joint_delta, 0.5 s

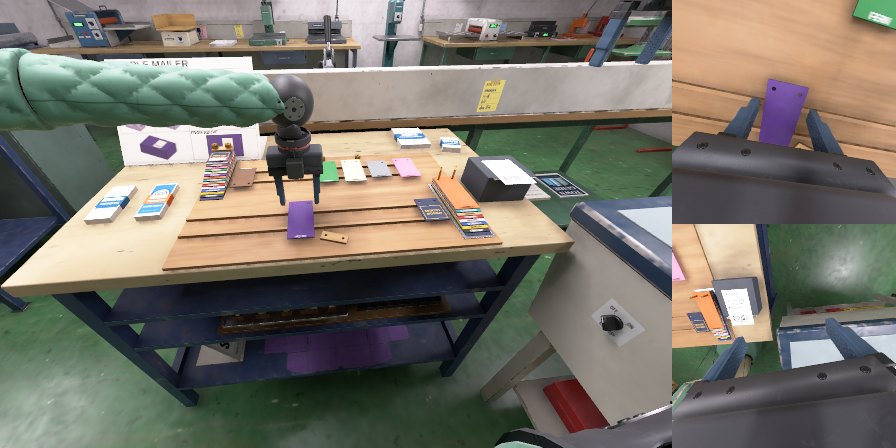R joints 0 113 14 91 114 -102 7, 599 -719 308, 0 0 -100, 0 -100 0, 110. L joints 107 24 -99 111 103 -82 77, 648 -62 49, 0 0 -100, -14 -99 0, 66. Torso joints 472. Camera 142 -26 400, 74 -18 -65, -24 -97 0

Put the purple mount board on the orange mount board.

R499500500500500500500500 L493500496503491505503500
